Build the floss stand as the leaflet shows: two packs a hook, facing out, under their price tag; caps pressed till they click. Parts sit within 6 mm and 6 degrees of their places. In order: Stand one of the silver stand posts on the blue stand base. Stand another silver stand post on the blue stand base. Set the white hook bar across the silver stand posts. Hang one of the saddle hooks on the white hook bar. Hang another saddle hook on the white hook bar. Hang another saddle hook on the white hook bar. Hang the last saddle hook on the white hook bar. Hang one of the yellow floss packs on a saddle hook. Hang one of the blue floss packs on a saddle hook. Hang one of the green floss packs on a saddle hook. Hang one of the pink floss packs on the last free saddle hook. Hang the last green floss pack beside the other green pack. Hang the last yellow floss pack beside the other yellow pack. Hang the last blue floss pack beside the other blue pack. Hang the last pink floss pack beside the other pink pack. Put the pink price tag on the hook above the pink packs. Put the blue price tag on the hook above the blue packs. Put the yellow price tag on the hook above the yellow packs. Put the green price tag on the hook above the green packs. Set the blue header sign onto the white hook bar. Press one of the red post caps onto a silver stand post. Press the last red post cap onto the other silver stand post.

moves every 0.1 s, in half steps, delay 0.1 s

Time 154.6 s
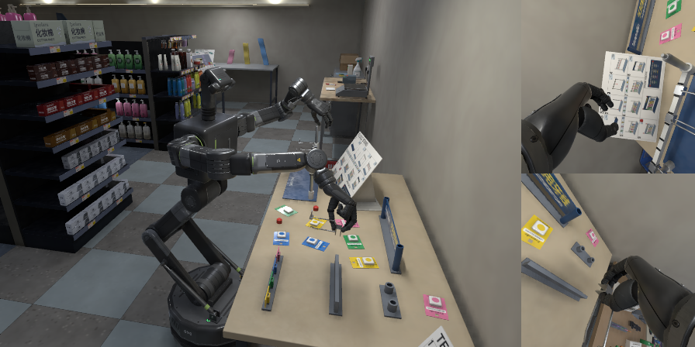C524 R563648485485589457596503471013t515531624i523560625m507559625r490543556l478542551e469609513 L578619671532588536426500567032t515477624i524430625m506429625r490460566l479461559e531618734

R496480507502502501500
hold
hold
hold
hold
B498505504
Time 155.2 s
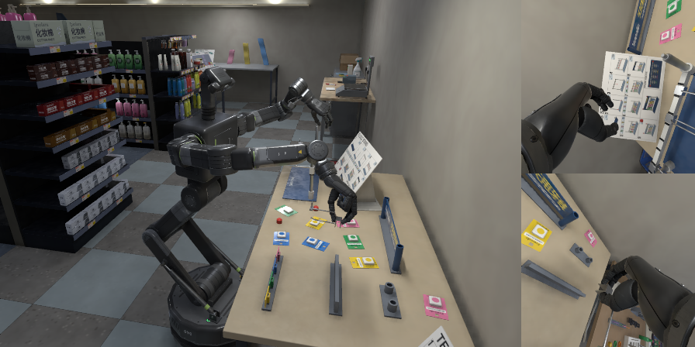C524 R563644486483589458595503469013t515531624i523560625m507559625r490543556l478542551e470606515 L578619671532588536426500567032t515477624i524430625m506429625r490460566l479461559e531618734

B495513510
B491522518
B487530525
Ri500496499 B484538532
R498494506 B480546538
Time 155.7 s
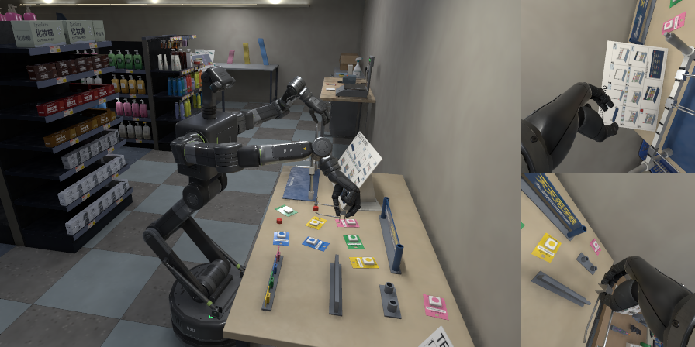C524 R570645500485589458596503474013t515531624i523560625m507559625r490543556l478542551e476606525 L576619685531587537423500563032t515477624i524430625m506429625r490460566l479461559e526618748

B477552543
B475556547
B474560550
B473561551
B472562552
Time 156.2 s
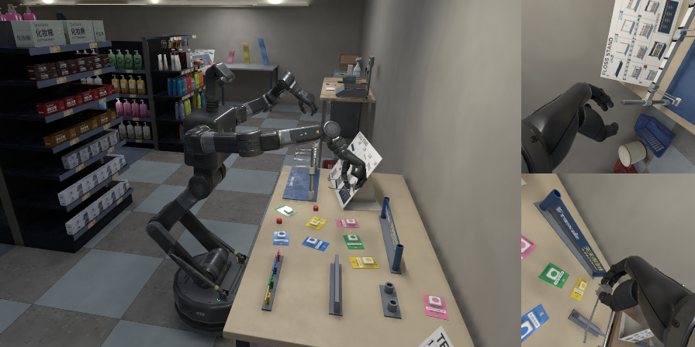C524 R590644554492589456599503490014t515531624i524560625m507560625r490543556l478542551e492606562 L566619738524588542414500550032t515477624i524430625m506429625r490460566l479461559e506618790

B472561552
B473559550
B475556547
B478552543
B481546538
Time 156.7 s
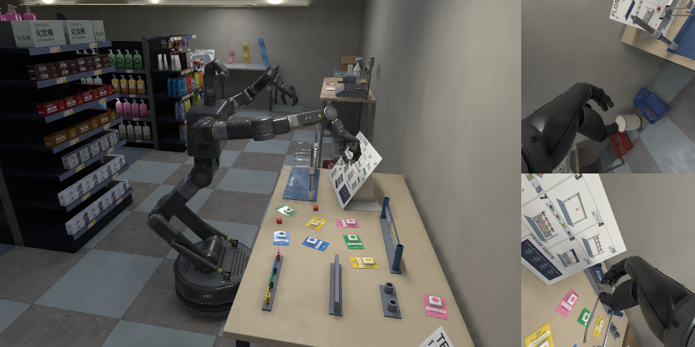C524 R601644618501589455600503508014t515531624i524560625m507560625r490543556l478542551e503606608 L543619794516588545406500533032t515477624i524430625m506429625r490460566l479461559e475618834

B484538532
B486531526
B490523519
B495514511
hold
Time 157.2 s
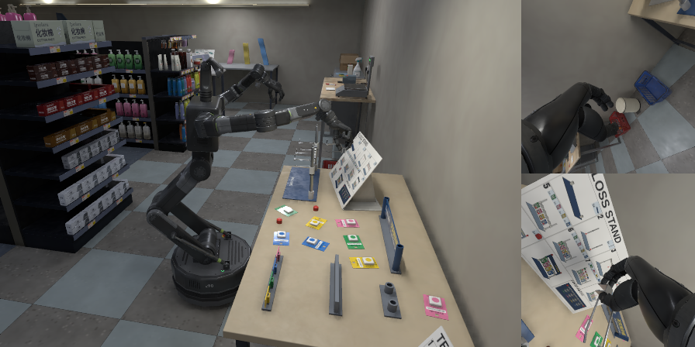C524 R602644657506589455598504519014t515531624i524560625m507560625r490543556l478542551e506606636 L525619826511588547403500523032t515477624i524430625m506429625r490460566l479461559e454617858

hold
hold
hold
hold
hold
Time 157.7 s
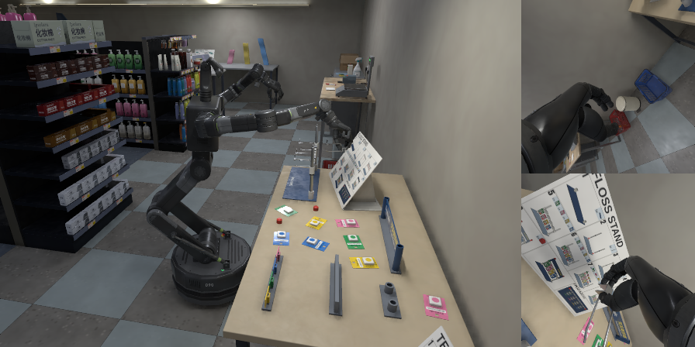C524 R602645658506589455598504520014t515531624i524560625m507560625r490543556l478542551e507606638 L525619827511588547402500522032t515477624i524430625m506429625r490460566l479461559e452618859

hold
hold
hold
hold
R477498531499510507500
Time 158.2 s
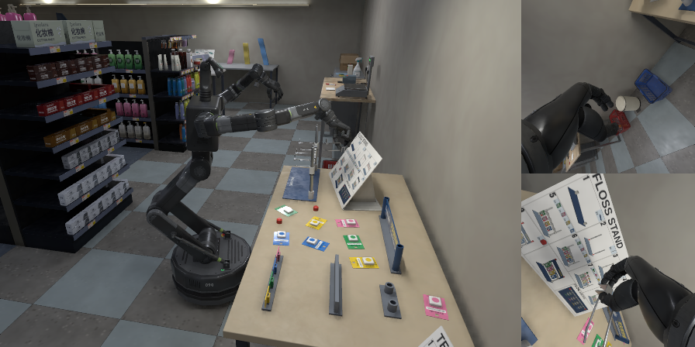C524 R602644659506589455598503520014t515531624i524560625m507560625r490543556l478542551e507606638 L524619827511588547402500522032t515477624i524430625m506429625r490460566l479461559e452618859

R455496564499520514500
R438496594499528520500
R431498606498534524500
R427512611498534524500e524488594
R430526605498534524500
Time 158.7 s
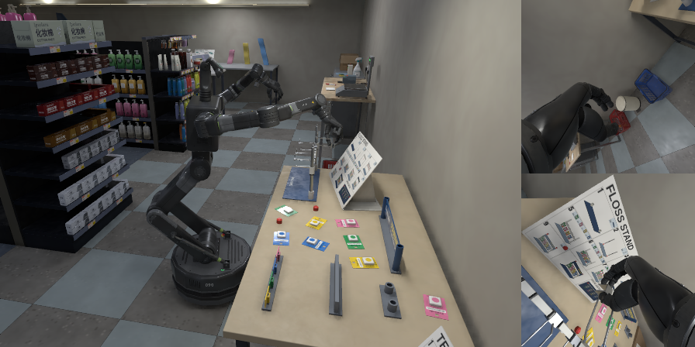C524 R591644675487589455599516502014t515531624i524560625m507560625r490543556l478542551e510604649 L524619827511588547402500522032t515477624i524430625m506429625r490460566l479461559e452618859

R443534582499528520500
R458536561503520515500
R476522529501510508500
R490508510500504503500
hold
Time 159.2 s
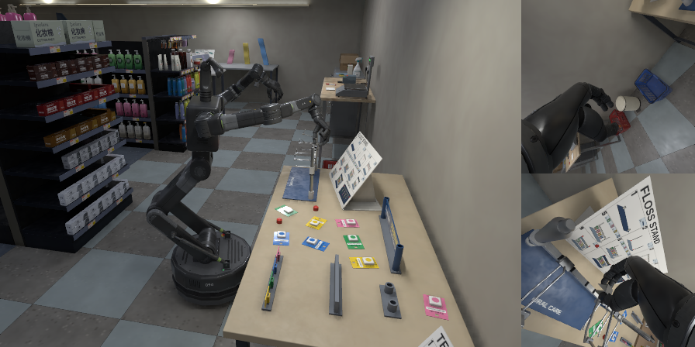C524 R577652695465585460594530482014t515531624i524560625m507560625r490543556l478542551e513606665 L524619828511588547402500522032t515477624i524430625m506429625r490460566l479461559e452618859

hold
hold
R498500499502500501500
R498504496
R498508496
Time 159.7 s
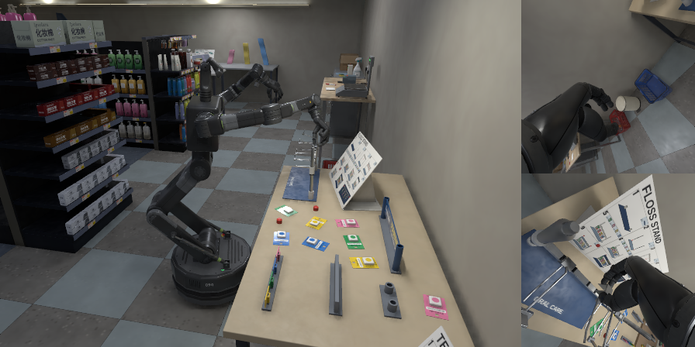C524 R577652695464585461593531482014t515531624i524560625m507560625r490543556l478542551e513606665 L524619827511588547402500522032t515477624i524430625m506429625r490460566l479461559e452618859

R498508496
R498510499
R498510499
R497510497502500501500
R497510497
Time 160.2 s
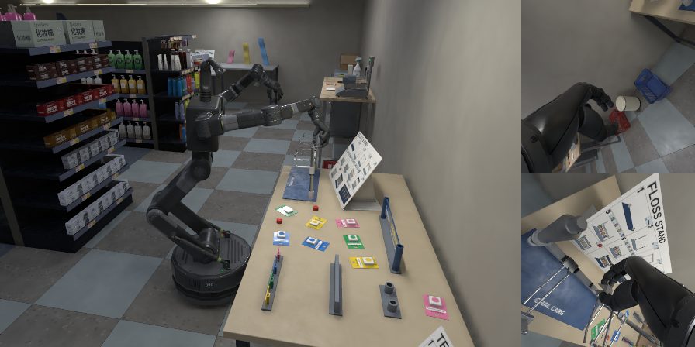C524 R577655695464585461593531482014t515531624i524560625m507560625r490543556l478542551e513607665 L524619827511588547402500522032t515477624i524430625m506429625r490460566l479461559e452618859

R497510497
R497510497
R497510497
R496508499498500499500
R491504498498500496500
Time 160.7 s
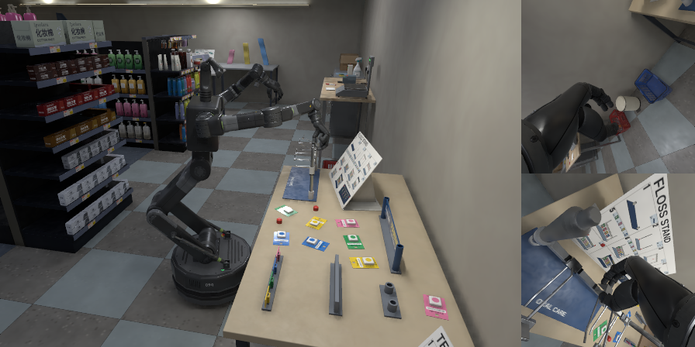C524 R577658695464585461593532482014t515531624i524560625m507560625r490543556l478542551e514609664 L524619827511588547402500522032t515477624i524430625m506429625r490460566l479461559e452618859

R487502500499500489500
R487502500496500476500e494486469
R487504500494500472500e493490468
R488508498494500472500e496494476
R490512500495500475500
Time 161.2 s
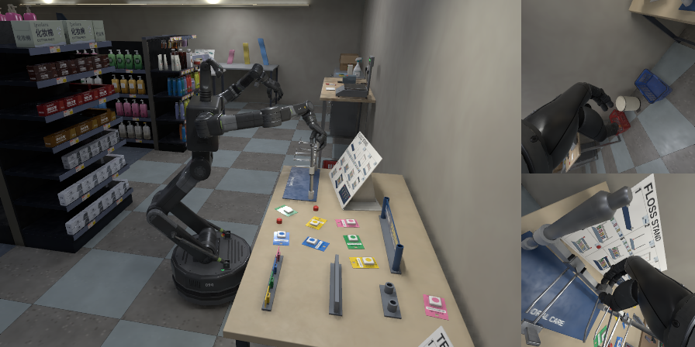C524 R575660695478588458597516481014t515531624i524560625m507560625r490543556l478542551e513607659 L524619827511588547402500522032t515477624i524430625m506429625r490460566l479461559e452618859

R493512499496500479500
R494510501499500486500
R496510499499500492500
R497510497
R498510496
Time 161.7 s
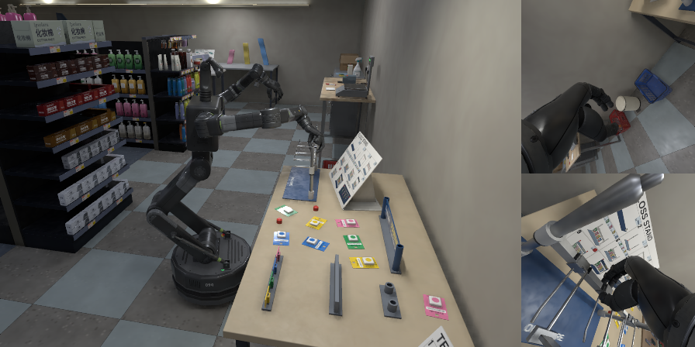C524 R575663696491589456598501481014t515531624i524560625m507559625r490543556l478542551e512608655 L524619827511588547402500522032t515477624i524430625m506429625r490460566l479461559e452618859

R498508496
R498502499
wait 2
Rt501511497i499496499
Rt500505499i500498500m500497499
Rt500499500i500501500m500501500
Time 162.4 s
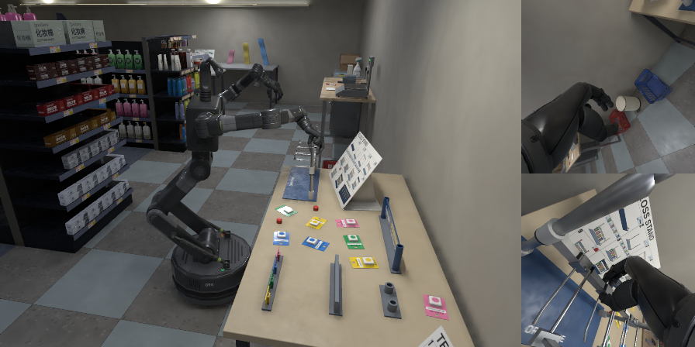C524 R575664696490589456598501481013t515531624i524560625m507559625r490543556l478542551e512609655 L524619827511588547402500522032t515477624i524430625m506429625r490460566l479461559e452618859

hold
Rt500499500i500502500m500502500
Rt500498500i500502500m500502500
Rt500497500i500504500m500503500
Rt500493500i500508500m500508500r500499502l500499501
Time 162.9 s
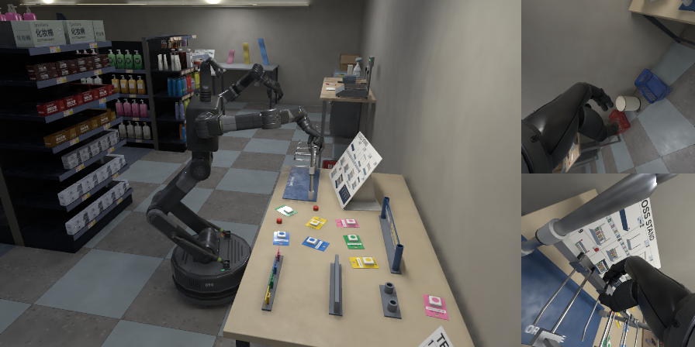C524 R575665696490589456598501481018t515529625i524562626m507562625r490543556l478542551e512609655 L524619827511588547402500522032t515477624i524430625m506429625r490460566l479461559e452618859

Rt500495500m500508500r500498506l500498505
Rr500498504l500498504
Rr500497504l501499506
Rr500499505
Rl501500504
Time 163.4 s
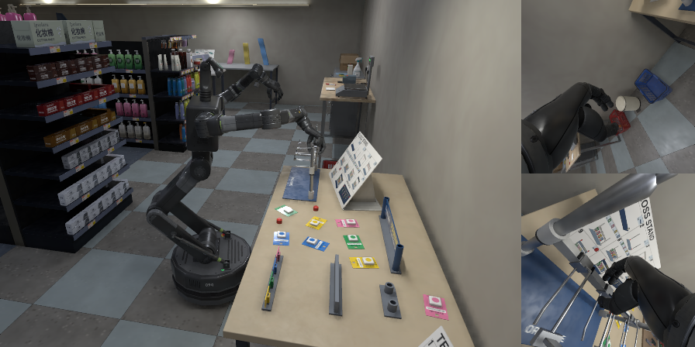C524 R575665696490589456598501481032t515523625i524570626m507570625r490541561l478539555e512609655 L524619827511588547402500522032t515477624i524430625m506429625r490460566l479461559e452618859

R499484504
R503460515r500500502
R508434519501500498500t500495500i499506500m500506500r500500501
R510418513504502498500t500490500i499511500m500510500
R513430472508502496500e490468481
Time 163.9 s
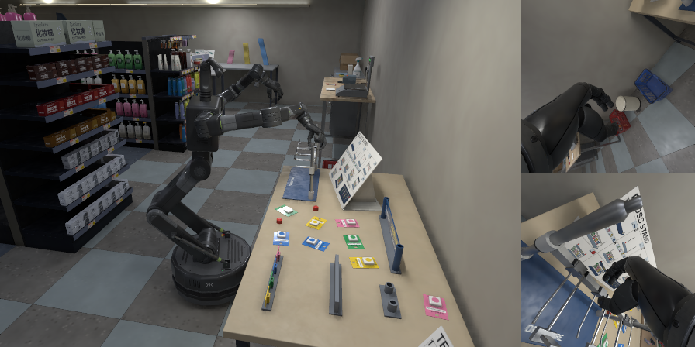C524 R576658698491589456598501481034t515522625i524571626m507571625r490540566l479539559e512606658 L524619827511588547402500522032t515477624i524430625m506429625r490460566l479461559e452618859

R514462416514504496500e482482431
R517490375517504495500e472500395
R516498363518504494500e466510390
R515498368517504495500e463512403
R515498371517504495500e457514408
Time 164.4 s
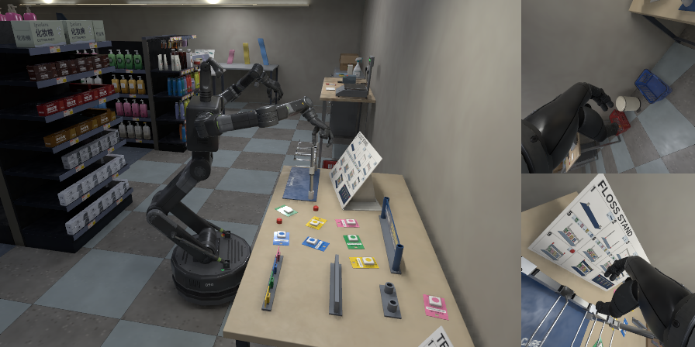C524 R580649679493594466598500478052t515513625i523581626m507580625r490540566l479539559e507603641 L524619827511588547402500522032t515477624i524430625m506429625r490460566l479461559e452618859

R517496372518504494500
R515496371518506494500
R517498369518506494500
R516498373517504495500
R513498389514504496500e471514463
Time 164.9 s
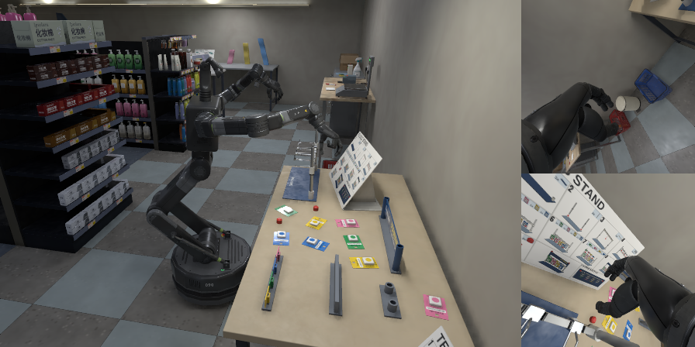C524 R585649647496598482597499474053t515513625i523581626m507580625r490540566l479539559e496608620 L524619827511588547402500522032t515477624i524430625m506429625r490460566l479461559e452618859

R509496420511502496500e476506475
R504498454507502498500
R501498480
hold
R497496500
